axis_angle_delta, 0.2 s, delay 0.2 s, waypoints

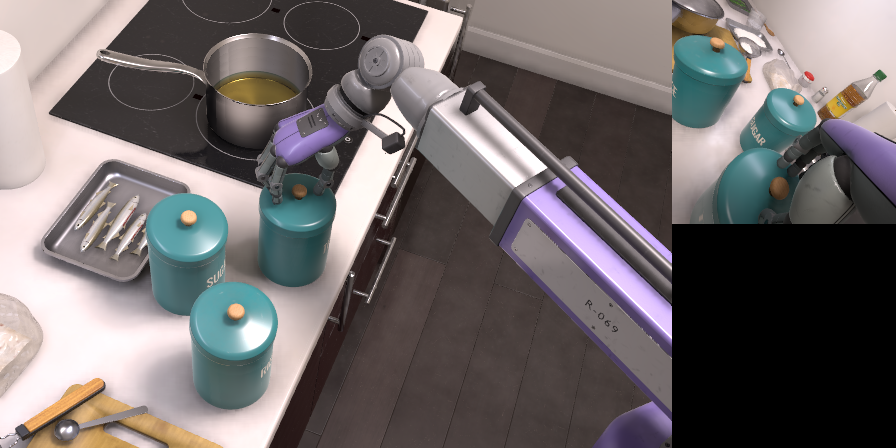R 307 -591 160, 0 0 -100, 99 -17 0, 45, tips 15 17 122, 21 77 123, 4 77 123, -12 79 120, -27 80 107. Camera 677 123 1059, -34 -55 -77, -90 42 10

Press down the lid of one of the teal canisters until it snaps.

position: 0.0 0.1 -0.7; rotation: -0.96 -0.29 0.05 0.1; gripper: 4.6; thumb: 0.1 0.0 0.0; index: 0.0 0.0 0.0; middle: 0.0 0.0 0.0; ring: 0.0 0.0 0.0; little: 0.0 0.0 0.0
